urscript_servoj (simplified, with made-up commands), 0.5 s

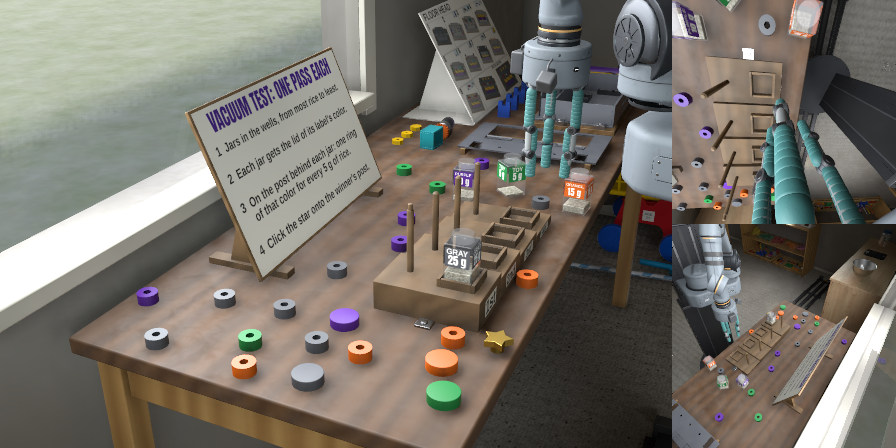R joints -67 102 26 133 -4 25 -16, 346 -7 136, 1 1 -100, -46 -89 -1, 45. Torso joints 775. Base. Camera -234 1090 590, 63 -65 -42, -73 -68 -4
servoj([-1.1766, 1.7842, 0.4509, 2.3218, -0.0698, 0.4298, -0.2727])
rq_move(164)
set_torso([0.775])
set_base([0.000, 0.000, 0.0000])

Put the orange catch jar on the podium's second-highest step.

servoj([-0.8747, 1.7891, 0.6061, 2.1063, -0.1133, 0.4939, -0.5701])
